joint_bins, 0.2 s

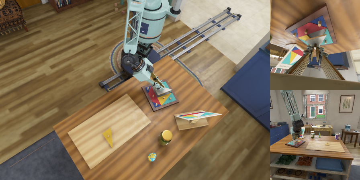R joints -17 51 114 -105 -49 19, 621 435 90, -23 69 -69, -95 -32 -1, 9. Torso joints 172. Base. Camera 1285 527 1099, -46 -20 -86, -52 85 9

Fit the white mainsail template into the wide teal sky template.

128 130 129 130 128 125 11 128 128 128 128
